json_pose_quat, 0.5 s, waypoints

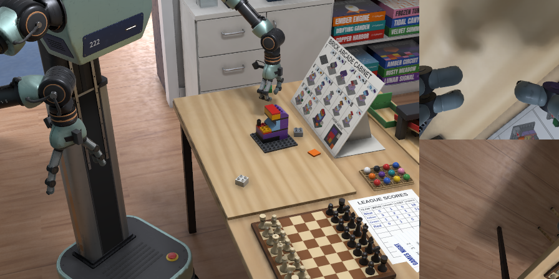R 350 -361 324, 0 0 -100, 0 100 0, 126, tips 0 -75 146, 12 74 147, -12 74 147. L 259 609 78, 0 1 -100, -3 100 1, 42, tips 0 30 130, 12 -29 131, -12 -29 131. Base. Camera 1314 -977 1107, -55 64 -54, 77 64 -3
{"right": {"position": [0.350, -0.361, 0.324], "rotation": [0.002, 0.000, -1.000, -0.002], "gripper": 0.126, "thumb": [0.000, -0.075, 0.146], "index": [0.012, 0.074, 0.147], "middle": [-0.012, 0.074, 0.147]}, "left": {"position": [0.259, 0.609, 0.078], "rotation": [0.000, -0.017, 1.000, 0.003], "gripper": 0.042, "thumb": [0.000, 0.030, 0.130], "index": [0.012, -0.029, 0.131], "middle": [-0.012, -0.029, 0.131]}, "base": [0.000, 0.000, 0.000]}

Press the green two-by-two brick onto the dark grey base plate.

{"right": {"rotation": [0.001, 0.000, -1.000, -0.001]}, "left": {"rotation": [0.000, -0.017, 1.000, 0.001], "thumb": [0.000, 0.031, 0.129], "index": [0.012, -0.030, 0.131]}, "base": [0.001, 0.013, 0.002]}
